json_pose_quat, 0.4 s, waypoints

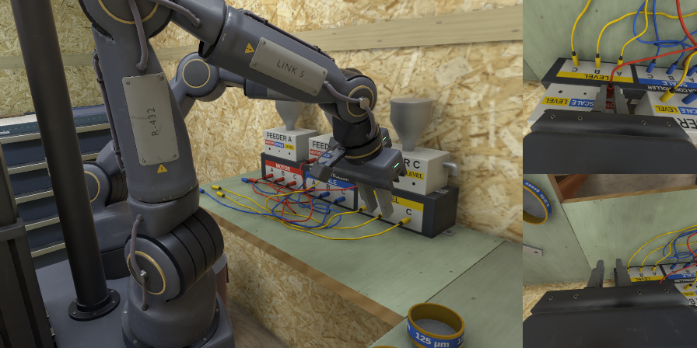R 398 -306 919, 43 1 -90, -1 100 1, 22. L 585 -150 904, 40 0 -92, -2 100 0, 12. Base. Camera -126 -678 1180, 56 77 -30, 80 -60 -5
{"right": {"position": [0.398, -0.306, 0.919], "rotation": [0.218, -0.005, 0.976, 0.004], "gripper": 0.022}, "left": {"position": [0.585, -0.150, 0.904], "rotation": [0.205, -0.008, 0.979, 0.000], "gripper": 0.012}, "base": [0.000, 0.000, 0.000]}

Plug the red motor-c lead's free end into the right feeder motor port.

{"right": {"gripper": 0.023}, "left": {"position": [0.587, -0.150, 0.905], "rotation": [0.217, -0.010, 0.976, 0.000], "gripper": 0.024}}
